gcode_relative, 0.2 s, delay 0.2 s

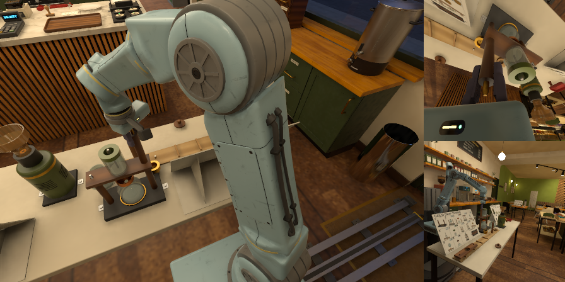R 451 214 278, 0 0 -100, -66 75 0, 20. Base. Camera 13 154 697, 62 -26 -74, -38 -92 0

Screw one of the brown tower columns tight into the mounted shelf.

G91 G1 X4.4 Y-0.1 Z-0.1 A0.0 B0.0 C-23.5 S0.0
